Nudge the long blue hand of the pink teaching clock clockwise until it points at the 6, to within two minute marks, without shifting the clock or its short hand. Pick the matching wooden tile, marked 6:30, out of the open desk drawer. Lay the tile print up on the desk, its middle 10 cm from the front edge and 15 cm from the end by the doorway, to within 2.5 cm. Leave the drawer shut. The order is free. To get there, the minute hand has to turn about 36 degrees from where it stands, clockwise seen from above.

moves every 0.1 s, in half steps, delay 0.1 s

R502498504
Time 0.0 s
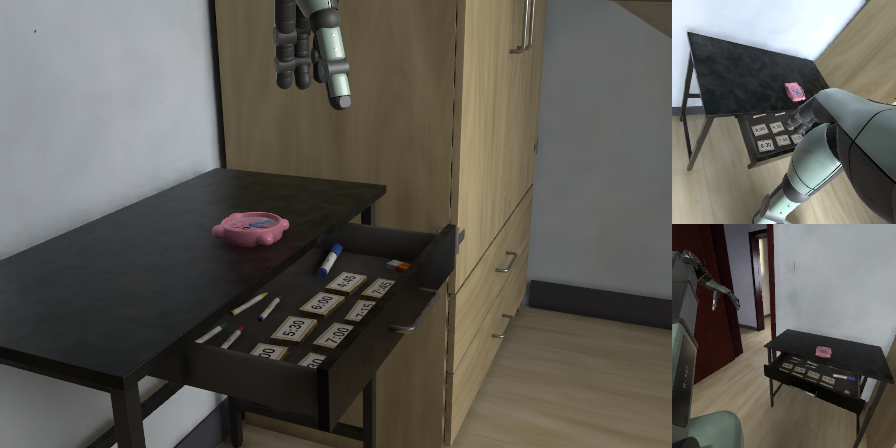C519 R498521396500600500464500593096t515488623i521606624m504606625r487607622e532480382

Rt507504501i500503499m500501500
Rt537527501i501509496m500509499r500504499
Rt558557487i503525486m500522495r499513495
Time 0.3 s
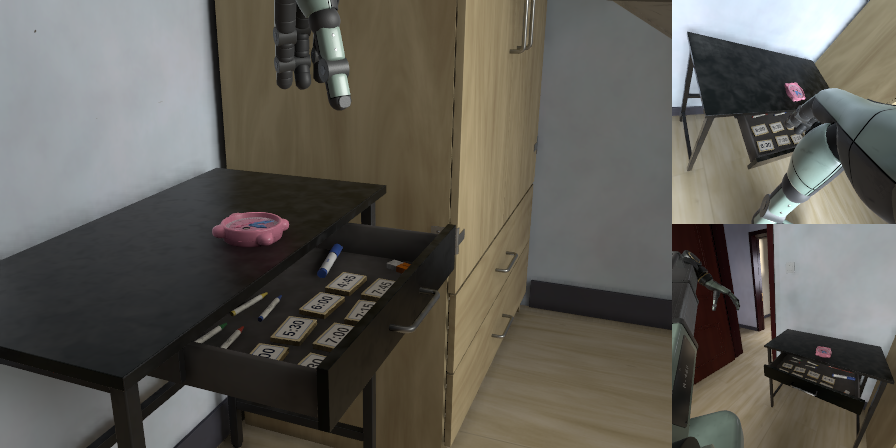C519 R498521396500600500464500593096t520491624i521607624m504607625r487607622e532480382

Rt550582467i505530479m500539482r497528485
Rt510587453i505528478m500535479r496531480
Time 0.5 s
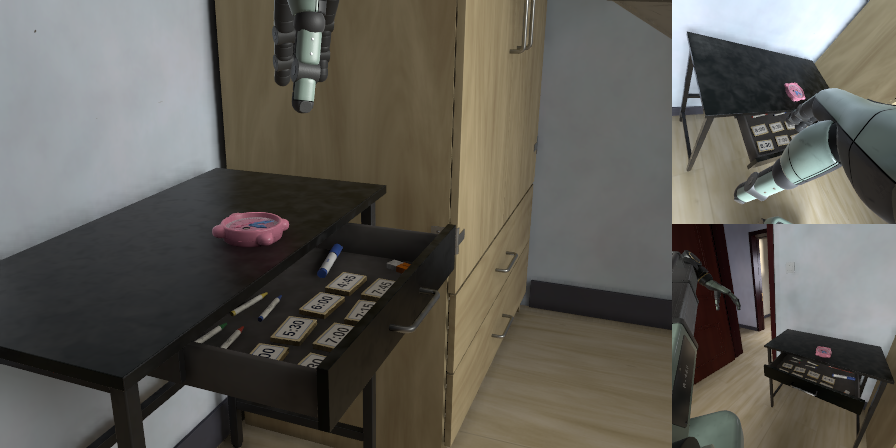C519 R498521396500600500464500593082t565525619i523621617m504623623r487616619e532480382

Rt485561464i503516485r496521484
Ri501505495
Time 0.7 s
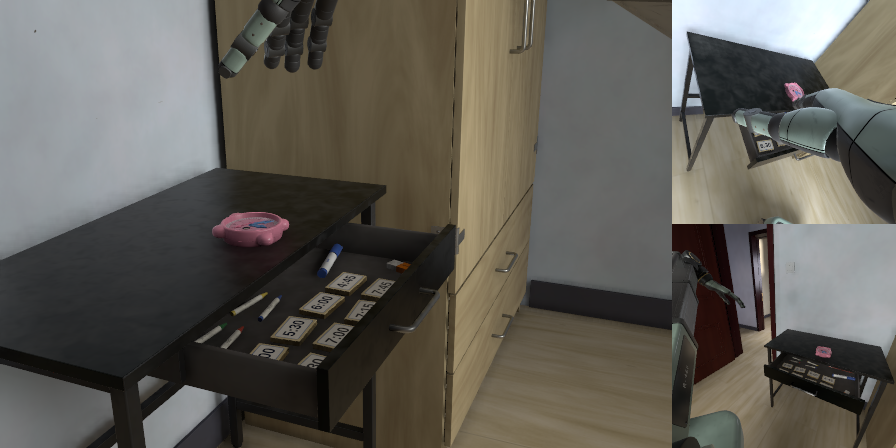C519 R498521396500600500464500593045t575583587i526638603m504648607r484638605e532480382

Rt489510495i500501499m501500501r499502498
Rt496497506i501490509m501476517r500489509
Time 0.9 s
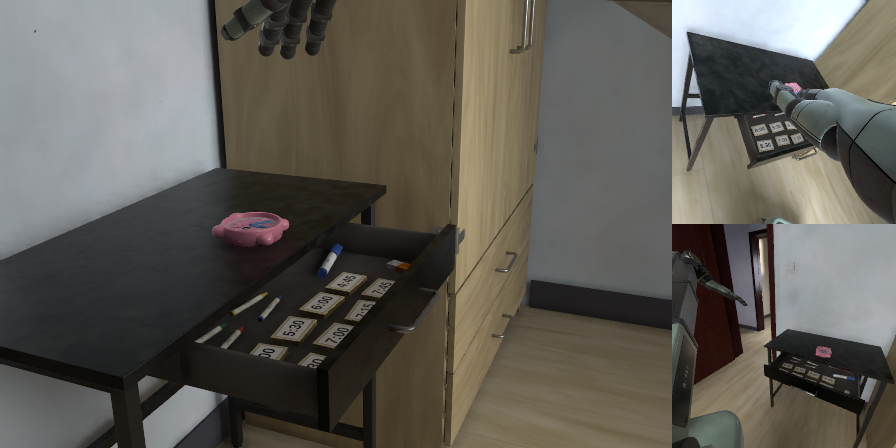C519 R498521396500600500464500593032t561600577i527641600m504651604r483642600e532480382

Rt491489513i502484513m501419517r503442521
Rt483483515i502473518m501394476r507403494
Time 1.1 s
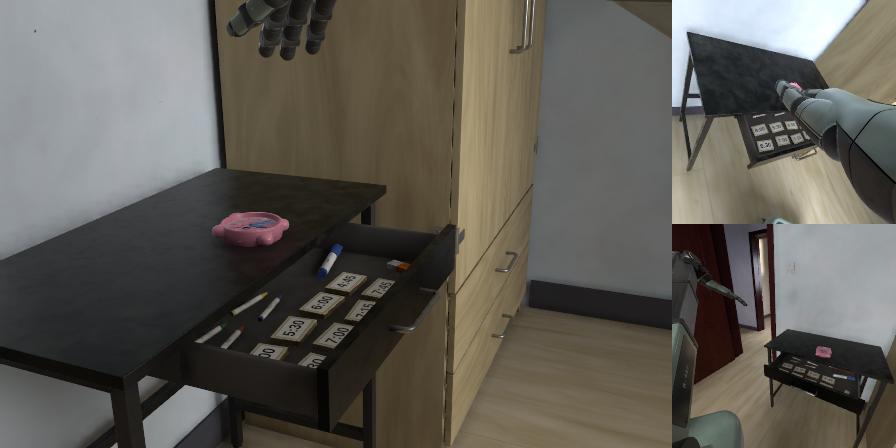C519 R498521396500600500464500593023t558599581i527636605m505636616r483635607e532480382

Rt475483511m501422445r507413452
Rt482489505i501487507m501469446r506455440
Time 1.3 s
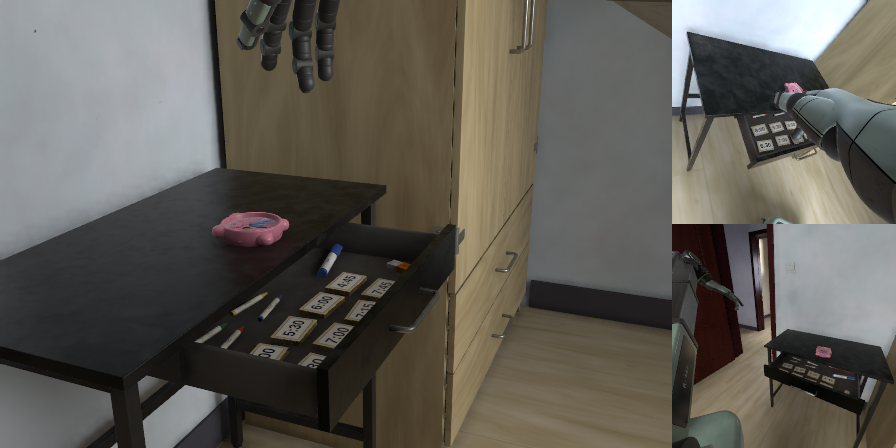C519 R498521396500600500464500593000t546588592i529620617m505552605r486560612e532480382

Rt491494502i500494503r501492462
Rm500500492
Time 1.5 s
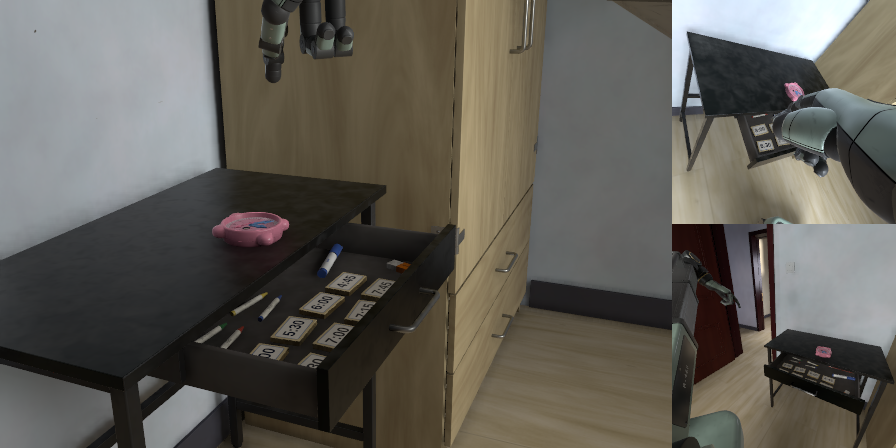C519 R498521396500600500464500593000t533581594i529612620m506540569r490537566e532480382

Rt500498501m500500497r500501496
R500500511t500498500
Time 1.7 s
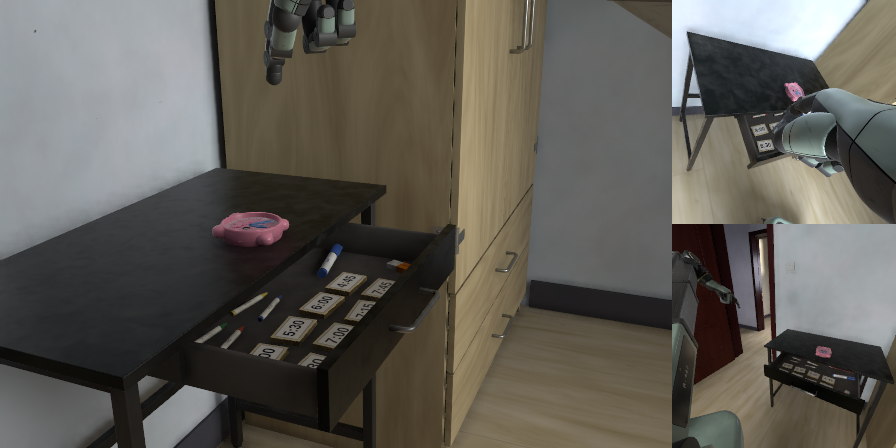C519 R498521396500600500464500593000t533580595i529610621m506540565r490537560e532480382

R499506522498500501500r500500499
R496518547497500499500
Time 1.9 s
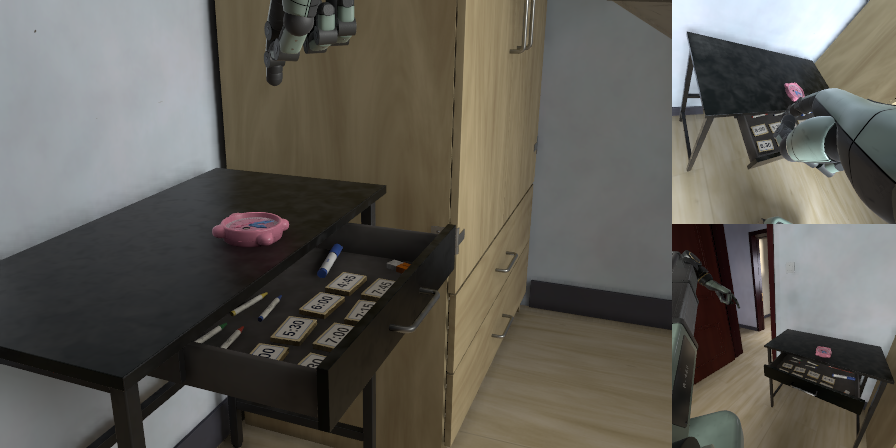C519 R498521396500600500464500593000t533578595i529610621m506540564r490538559e532481383

R492532577495498498500
R489544607492498497500
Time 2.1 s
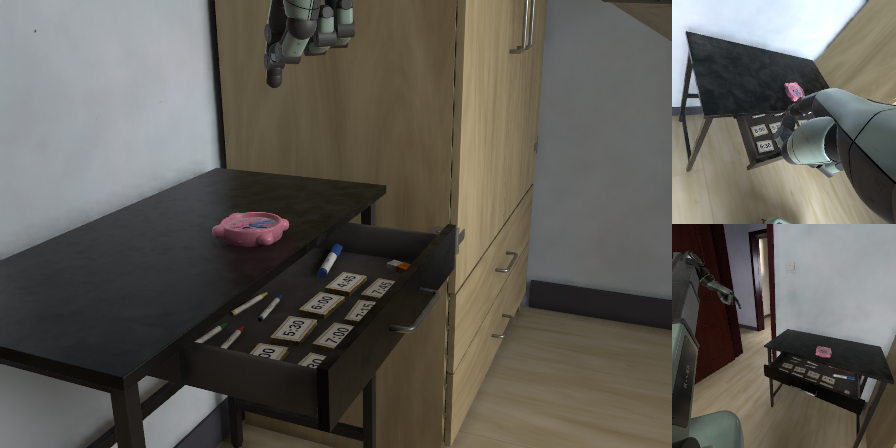C519 R498522398500600500464500593000t533578595i529610621m506540564r490538558e532481384

R487552627490498498500
R485556639490498498500
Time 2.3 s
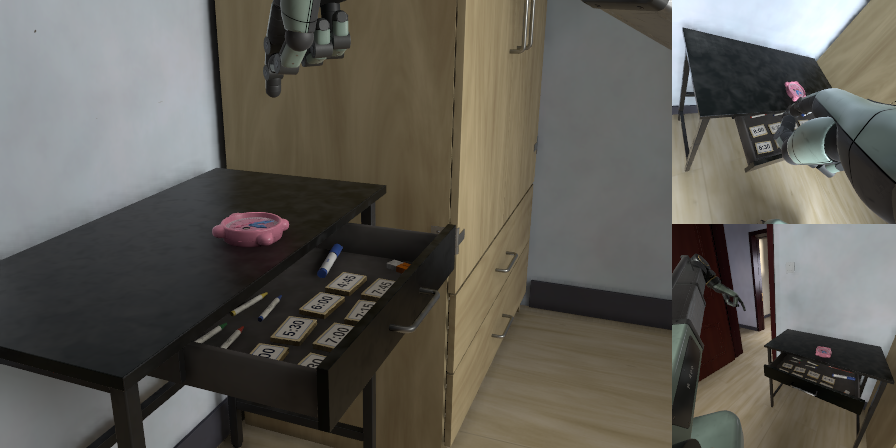C519 R497527408502600497464503593000t533578595i529610621m506540564r490538558e531485396

R487558643492498497500
R485560643492496497500
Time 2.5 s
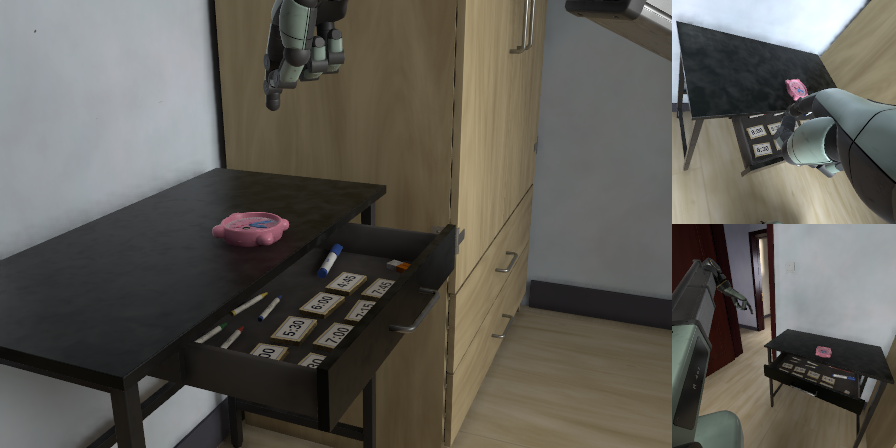C519 R495531419502600495463506593000t533578595i529610621m506540564r490538558e530489407

R485558643492498497500
R485560643492498497500
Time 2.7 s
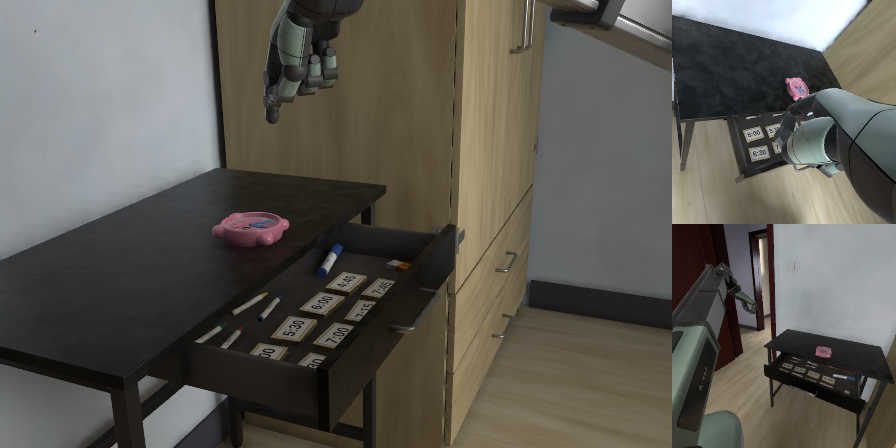C519 R494536430504600492462508592000t533578595i529610621m506540564r490538558e529493418

R485560643492498497500
R485560643490498498500
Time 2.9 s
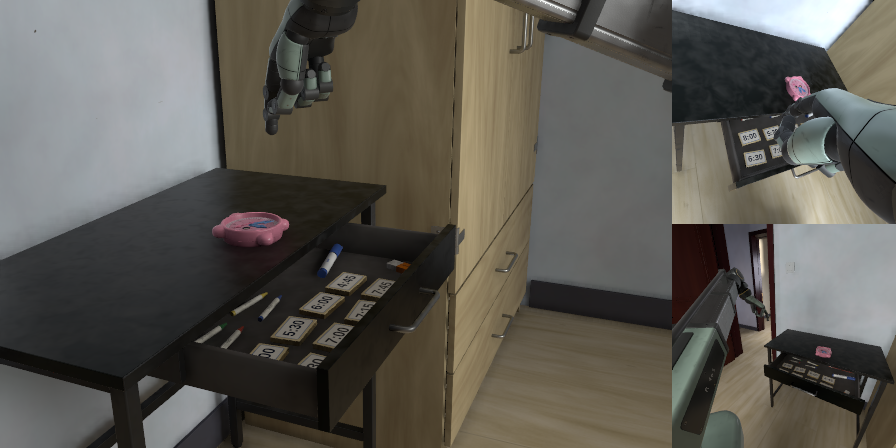C519 R493541441505599490462511592000t533578595i529610621m506540564r490538558e528497428

R486560645490498498500
R486560645490498498500
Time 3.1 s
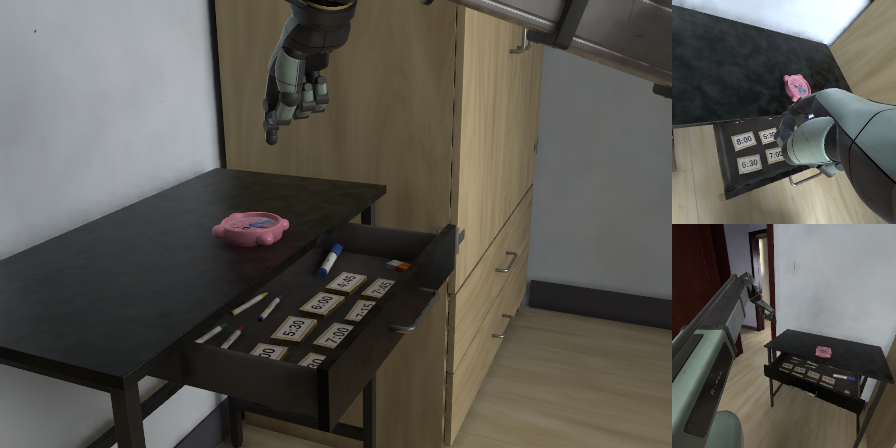C519 R492546452506599487462514591000t533578595i529610621m506540564r490538558e526500439

R485558643492498497500
R485560643492498497500
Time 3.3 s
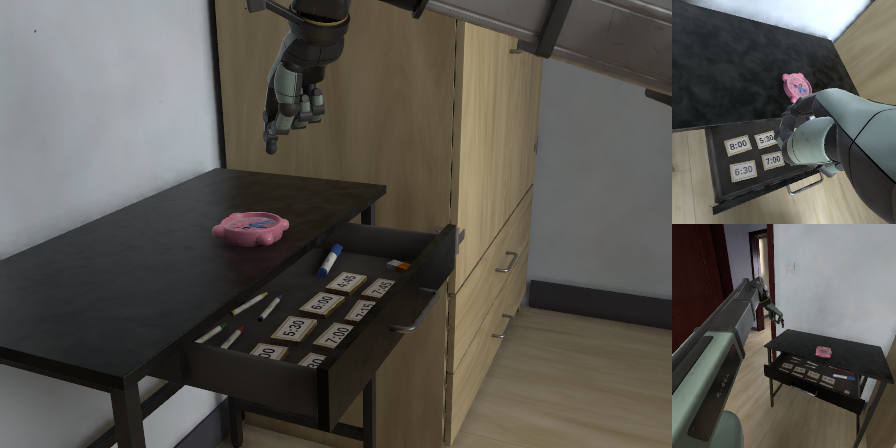C519 R490551463507599484461517591000t533578595i529610621m506540564r490538558e525504450

R485558643492498497500
R485560643492496497500
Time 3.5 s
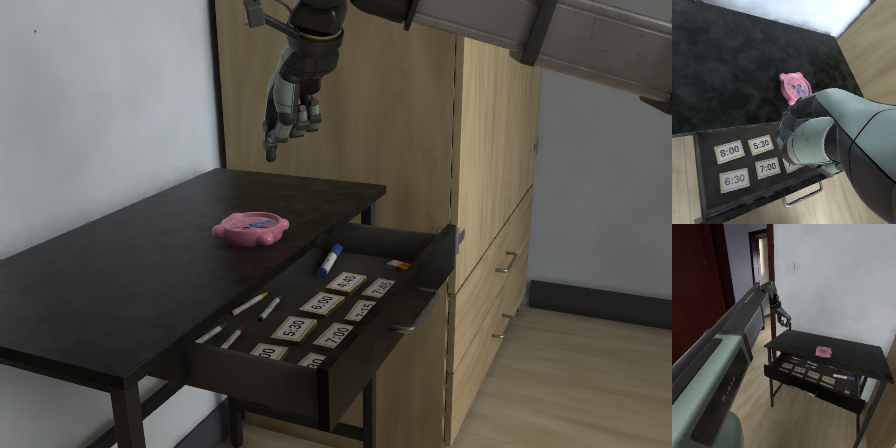C519 R489556474508598482461520590000t533578595i529610621m506540564r490538558e523508460

R487560643492496497500
R485560643492498497500
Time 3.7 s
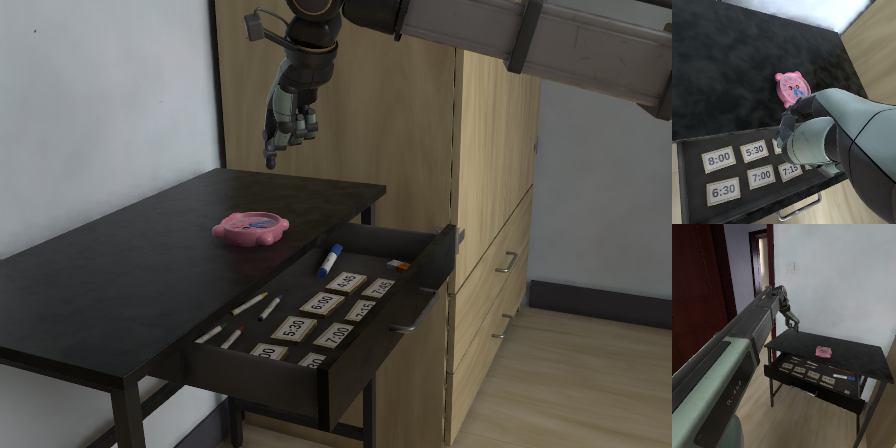C519 R488561485510597480460522589000t533578595i529610621m506540564r490538558e521511471

R485560643492498497500
R485560643492498497500
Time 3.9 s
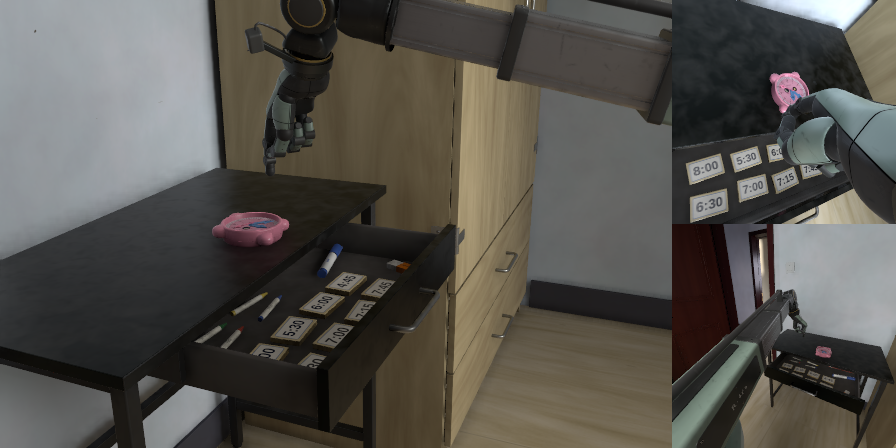C519 R486566496511597477460525588000t533578595i529610621m506540564r490538558e519515482

R485560643492498497500
R487558638492498497500
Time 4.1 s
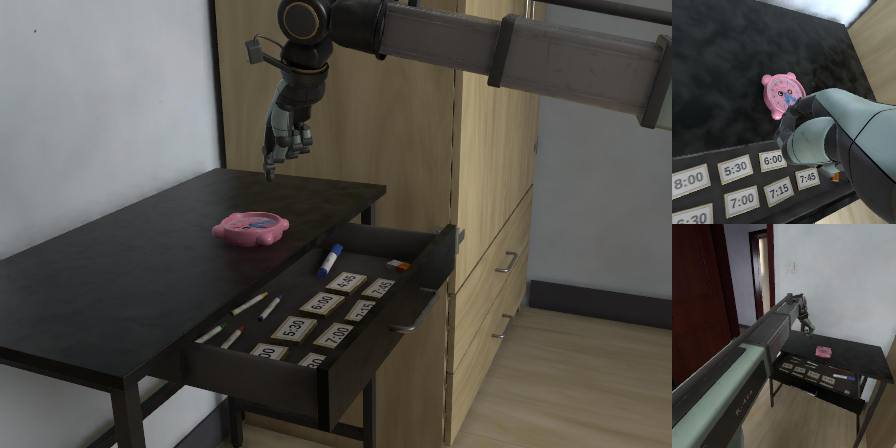C519 R485571507512596475459528587000t533578595i529610621m506540564r490538558e517519493

R487554632493498499500
R490546609495498498500
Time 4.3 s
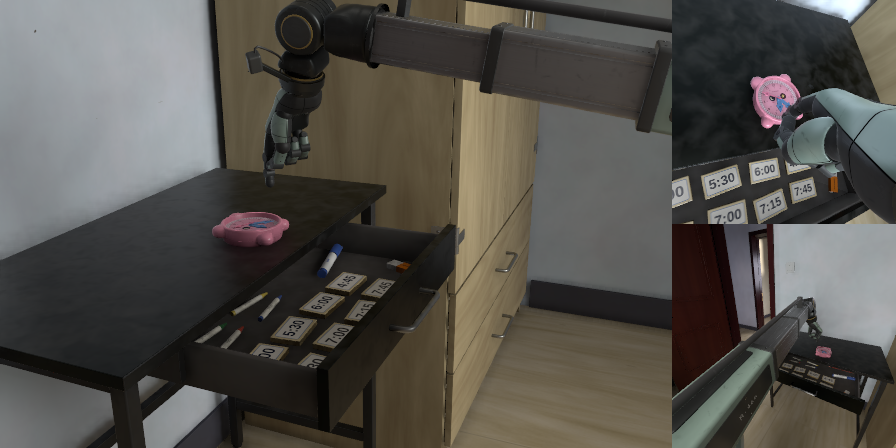C519 R484575518513595473459530586000t533578595i529610621m506540564r490538558e514523503

R493534581496498500500
R497522549
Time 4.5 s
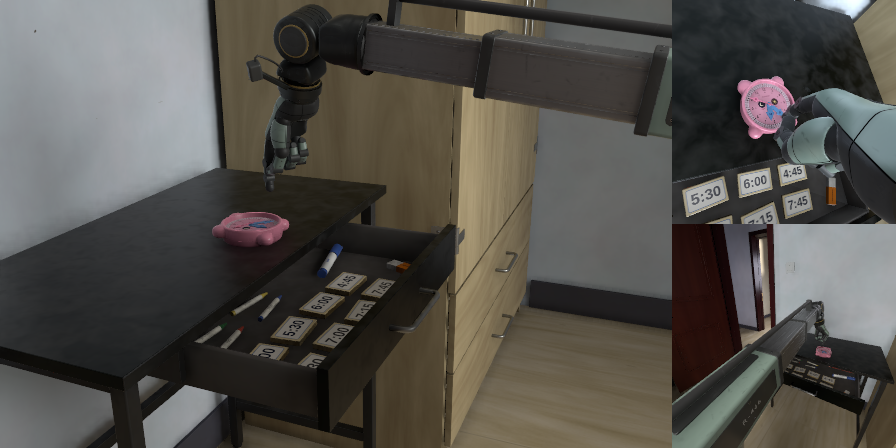C519 R483579527514595471459532585000t533578595i529610621m506540564r490538558e513525511

R500508526
hold
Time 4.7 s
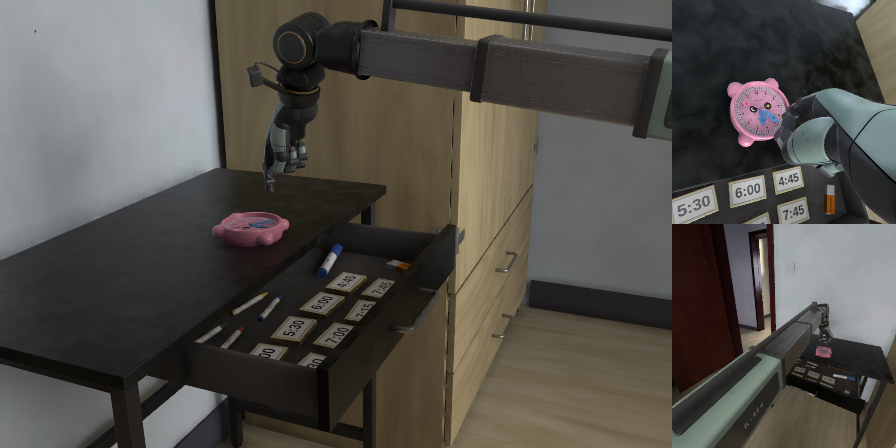C519 R482581531514594470459533585000t533578595i529610621m506540564r490538558e513526514

hold
R501498502
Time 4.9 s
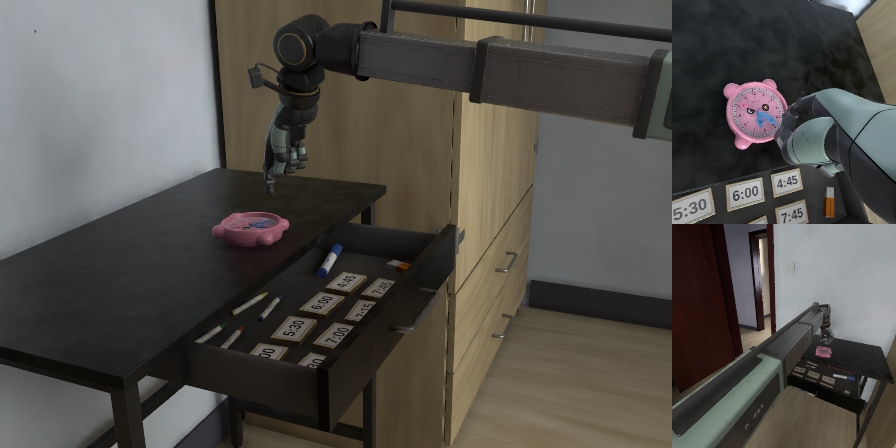C519 R482581532514595471459532585000t533578595i529610621m506540564r490538558e513526514

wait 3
R503496501
hold
hold
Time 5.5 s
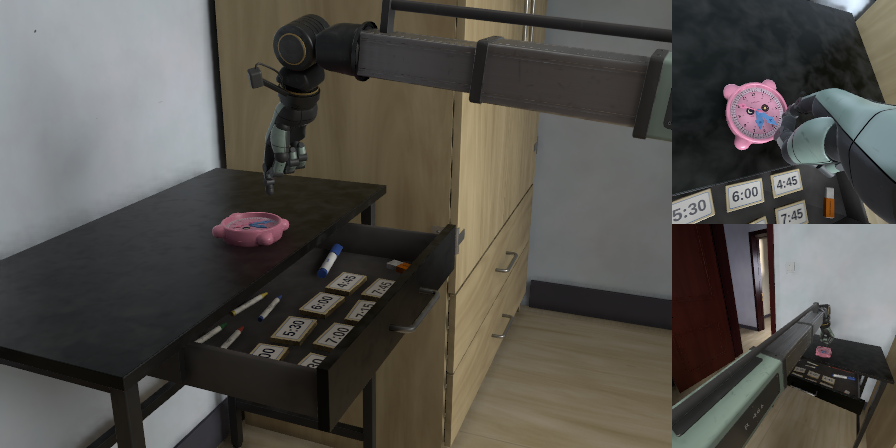C519 R482581532514595471459532585000t533578595i529610621m506540564r490538558e513526514

hold
R501500502
R497508503
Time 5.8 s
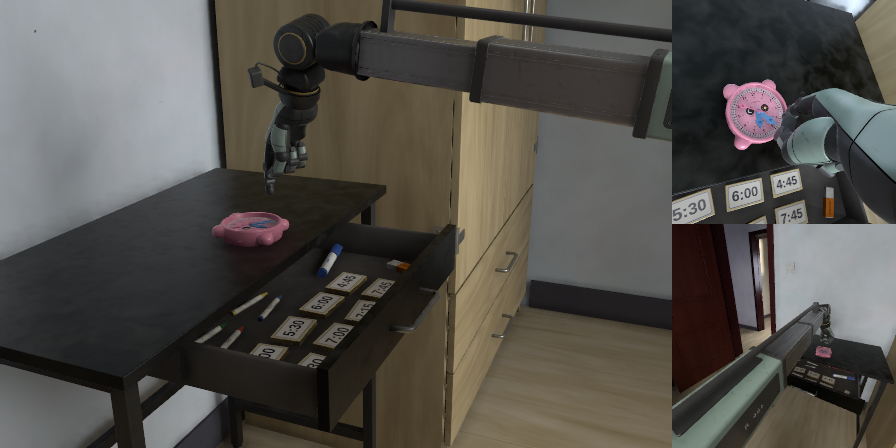C519 R482581532514595471459532585000t533578595i529610621m506540564r490538558e513526514

R493520503
R489538505
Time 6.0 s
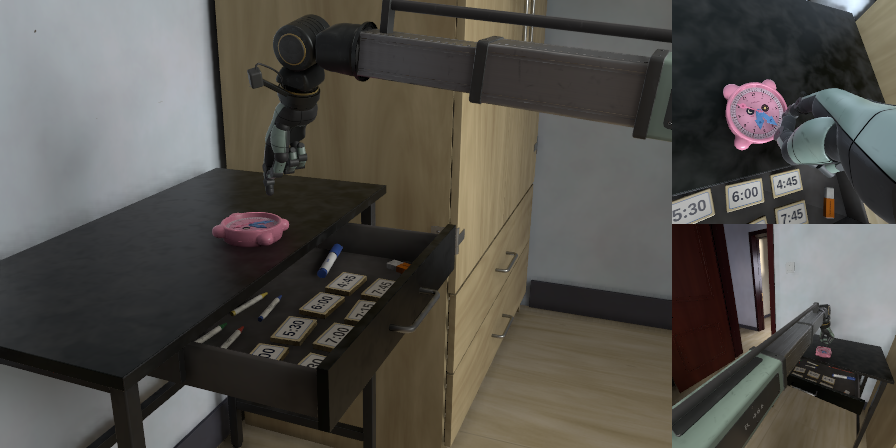C519 R482582532514595471459532585000t533578595i529610621m506540564r490538558e512527514

R489550505
R493554503
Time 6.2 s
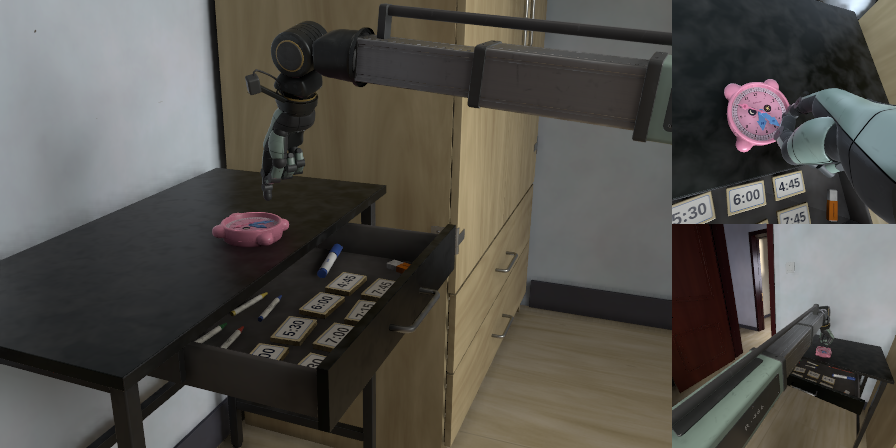C519 R481586532514595471459533585000t533578595i529610621m506540564r490538558e511531514

R496546502
R498536501
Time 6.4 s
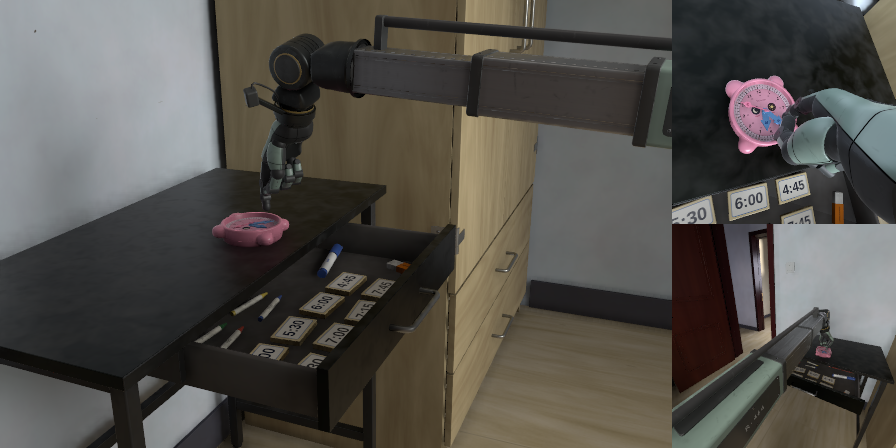C519 R480590532514595471459533585000t533578595i529610621m506540564r490538558e511534514

R501524502
R501512502
